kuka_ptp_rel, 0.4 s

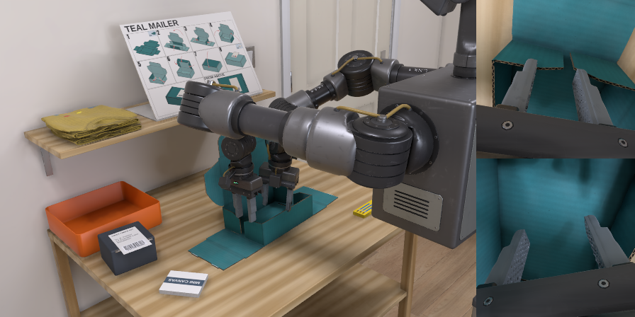R joints 94 -9 -118 70 -61 8 52, 564 27 56, 10 3 -99, -87 -48 -10, 62. L joints 97 18 -116 88 -68 10 76, 544 166 77, -5 0 -100, 99 9 -5, 41. Torso joints 733. Camera -368 898 714, 73 -57 -37, -63 -77 -6

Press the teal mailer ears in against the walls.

R: PTP_REL {A1 8.14, A2 3.16, A3 -2.21, A4 17.68, A5 1.11, A6 -9.47, A7 -13.53}
R: GRIP(55.6)
L: PTP_REL {A1 0.05, A2 0.05, A3 0.06, A4 0.03, A5 -0.05, A6 0.13, A7 0.00}
L: GRIP(46.6)
